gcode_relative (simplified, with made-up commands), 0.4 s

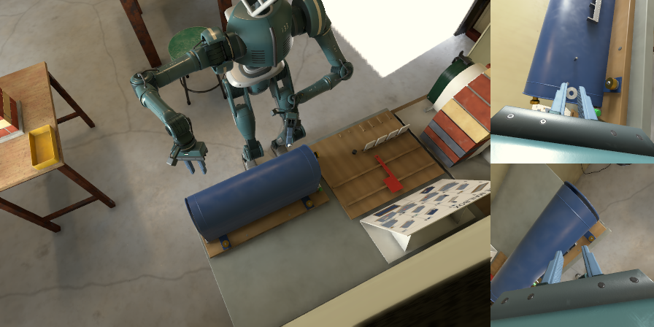R 473 -473 1067, 29 0 -96, -53 -83 -16, 36. L 418 -68 878, 83 -54 -12, -14 1 -99, 20. Base. Camera 1036 -450 2023, -47 13 -87, 41 91 -9

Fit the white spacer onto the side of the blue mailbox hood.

T2 G91 G1 X6.9 Y-16.2 Z2.5 A-0.2 B-6.7 C-1.9 S16.4
